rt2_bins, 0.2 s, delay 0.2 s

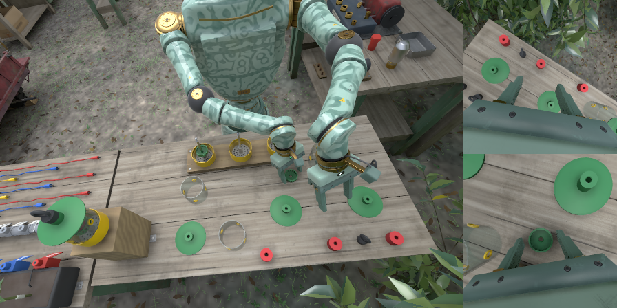R 586 130 845, 32 19 -93, 50 -87 0, 66. L 748 185 1020, 44 16 -88, 34 -94 0, 66. Base. Camera 905 -29 1581, -51 -7 -86, 8 99 -12

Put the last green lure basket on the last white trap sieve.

0 128 128 128 128 128 128 102 128 128 128 128 128 128 101 128 128 128
